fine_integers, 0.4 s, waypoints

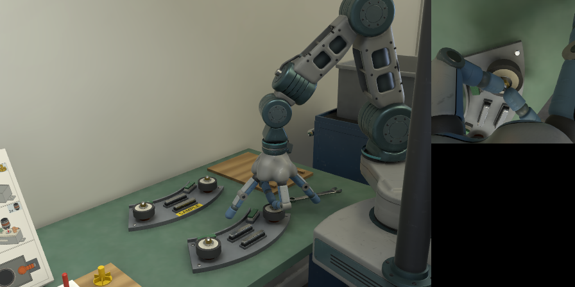R 335 143 40, 0 0 -100, -96 28 0, 6, tips 0 -11 127, 117 0 144, 0 14 128, -116 0 144. Camera -448 787 582, 80 -49 -34, -53 -85 -4
33496,14262,4007,-18878,25066,-49,617,0,-1144,12728,11682,0,14425,0,1373,12834,-11629,0,14435

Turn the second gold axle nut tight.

33517,14299,3970,-4719,30991,23,0,0,-1115,12771,11230,0,14765,0,1116,12664,-11129,0,14735
